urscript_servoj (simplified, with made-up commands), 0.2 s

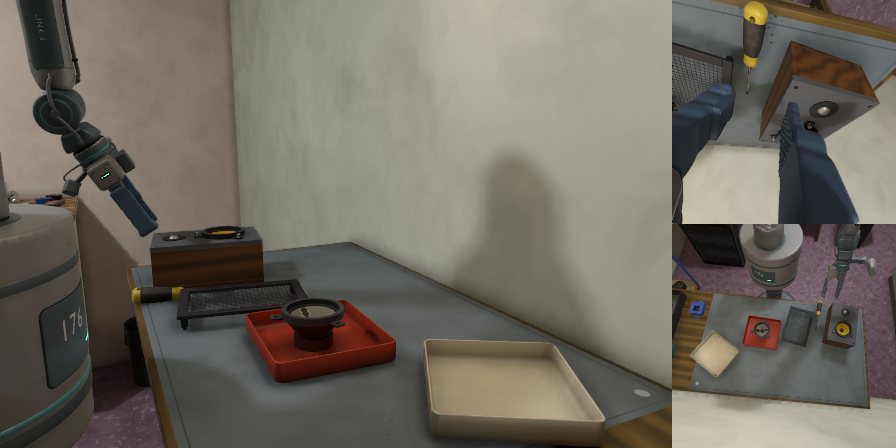R joints -84 33 135 78 -28 -5, 189 426 954, 48 22 -85, -18 97 15, 50. Torso joints 280. Base. Camera 365 -644 1140, 18 96 -19, 98 -19 -2
servoj([-1.4655, 0.5798, 2.3563, 1.3606, -0.4823, -0.0866])
rq_move(113)
set_torso([0.280])
set_base([0.000, 0.000, 0.0000])

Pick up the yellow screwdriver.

servoj([-1.5763, 0.7078, 2.3272, 1.4659, -0.6415, -0.0647])
set_base([0.000, 0.000, 0.0002])
